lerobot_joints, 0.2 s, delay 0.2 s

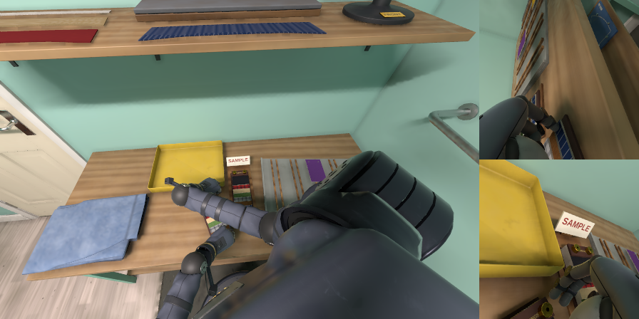R joints 12 3 -28 81 -31 -100 97, 471 -209 66, -3 -7 -100, 26 -96 6, 26, tips 15 27 124, 24 68 125, 6 68 125, -10 40 66, -21 39 60. L joints 2 6 -58 84 26 -34 -71, 308 -140 17, 48 -18 -86, 27 96 -4, 44, tips 10 -8 127, 13 -89 127, 7 -45 63, -10 -43 56, -22 -42 51. Torso joints 871. Base. Head -42 52. Camera 106 -51 796, 46 -41 -79, -67 -74 0
{"right_j1.pos": 12.2, "right_j2.pos": 3.4, "right_j3.pos": -27.7, "right_j4.pos": 81.2, "right_j5.pos": -30.8, "right_j6.pos": -100.1, "right_j7.pos": 96.7, "right_grip.pos": 27, "right_thumb_x.pos": 14.9, "right_thumb_y.pos": 26.8, "right_thumb_z.pos": 124.0, "right_index_x.pos": 23.7, "right_index_y.pos": 67.7, "right_index_z.pos": 125.2, "right_middle_x.pos": 6.1, "right_middle_y.pos": 67.5, "right_middle_z.pos": 124.8, "right_ring_x.pos": -9.8, "right_ring_y.pos": 40.4, "right_ring_z.pos": 65.6, "right_little_x.pos": -21.5, "right_little_y.pos": 39.1, "right_little_z.pos": 59.6, "left_j1.pos": 2.0, "left_j2.pos": 6.4, "left_j3.pos": -58.3, "left_j4.pos": 84.3, "left_j5.pos": 26.5, "left_j6.pos": -34.3, "left_j7.pos": -70.9, "left_grip.pos": 46, "left_thumb_x.pos": 9.8, "left_thumb_y.pos": -8.0, "left_thumb_z.pos": 126.8, "left_index_x.pos": 13.1, "left_index_y.pos": -88.7, "left_index_z.pos": 127.4, "left_middle_x.pos": 6.5, "left_middle_y.pos": -44.8, "left_middle_z.pos": 62.9, "left_ring_x.pos": -10.2, "left_ring_y.pos": -43.3, "left_ring_z.pos": 56.0, "left_little_x.pos": -22.0, "left_little_y.pos": -41.6, "left_little_z.pos": 50.6, "t1.pos": 871.2, "forward.pos": 0.0, "left.pos": 0.0, "turn_left.pos": 0.0, "pan.pos": -42.1, "tilt.pos": 51.9}

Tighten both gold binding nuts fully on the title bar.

{"right_j1.pos": 12.4, "right_j2.pos": 3.6, "right_j3.pos": -27.2, "right_j4.pos": 80.3, "right_j5.pos": -30.2, "right_j6.pos": -99.3, "right_j7.pos": 96.6, "right_grip.pos": 27, "right_thumb_x.pos": 14.8, "right_thumb_y.pos": 26.6, "right_thumb_z.pos": 124.2, "right_index_x.pos": 23.4, "right_index_y.pos": 67.0, "right_index_z.pos": 125.3, "right_middle_x.pos": 6.1, "right_middle_y.pos": 66.9, "right_middle_z.pos": 124.8, "right_ring_x.pos": -9.7, "right_ring_y.pos": 40.7, "right_ring_z.pos": 65.2, "right_little_x.pos": -21.1, "right_little_y.pos": 39.1, "right_little_z.pos": 59.4, "left_j1.pos": 2.0, "left_j2.pos": 6.4, "left_j3.pos": -58.3, "left_j4.pos": 83.7, "left_j5.pos": 26.4, "left_j6.pos": -34.4, "left_j7.pos": -70.9, "left_grip.pos": 30, "left_thumb_x.pos": 15.0, "left_thumb_y.pos": -22.5, "left_thumb_z.pos": 127.4, "left_index_x.pos": 15.9, "left_index_y.pos": -71.3, "left_index_z.pos": 128.2, "left_middle_x.pos": 6.5, "left_middle_y.pos": -44.8, "left_middle_z.pos": 62.8, "left_ring_x.pos": -10.7, "left_ring_y.pos": -42.8, "left_ring_z.pos": 56.4, "left_little_x.pos": -21.7, "left_little_y.pos": -41.5, "left_little_z.pos": 50.6, "t1.pos": 870.9, "forward.pos": 0.1, "left.pos": 0.0, "turn_left.pos": 0.0, "pan.pos": -42.1, "tilt.pos": 51.9}
